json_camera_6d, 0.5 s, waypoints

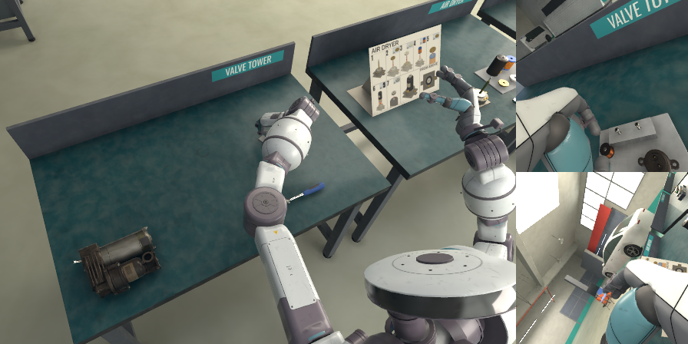R 534 -266 1073, -77 -59 25, 63 -63 45, 119, tips 21 -14 152, 30 130 154, 6 130 155. L 52 -140 1456, -5 58 81, 90 37 -21, 21, tips 24 -29 133, 25 -87 135, 8 -54 93. Base. Camera 1134, 5 -58 -81
{"right": {"position": [0.534, -0.266, 1.073], "rotation": [0.108, -0.502, -0.858, 0.630, -0.633, 0.450], "gripper": 0.119, "thumb": [0.021, -0.014, 0.152], "index": [0.030, 0.130, 0.154], "middle": [0.006, 0.130, 0.155]}, "left": {"position": [0.052, -0.140, 1.456], "rotation": [0.422, -0.725, 0.544, 0.905, 0.373, -0.206], "gripper": 0.021, "thumb": [0.024, -0.029, 0.133], "index": [0.025, -0.087, 0.135], "middle": [0.008, -0.054, 0.093]}, "base": [0.000, 0.000, 0.000]}

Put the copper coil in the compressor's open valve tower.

{"right": {"position": [0.534, -0.265, 1.073], "rotation": [0.108, -0.501, -0.859, 0.630, -0.634, 0.449], "gripper": 0.119, "thumb": [0.021, -0.014, 0.152], "index": [0.030, 0.130, 0.154], "middle": [0.006, 0.130, 0.155]}, "left": {"position": [0.052, -0.131, 1.470], "rotation": [0.423, -0.727, 0.541, 0.904, 0.375, -0.203], "gripper": 0.021, "thumb": [0.024, -0.029, 0.133], "index": [0.025, -0.088, 0.135], "middle": [0.008, -0.054, 0.092]}, "base": [0.000, 0.000, 0.000]}
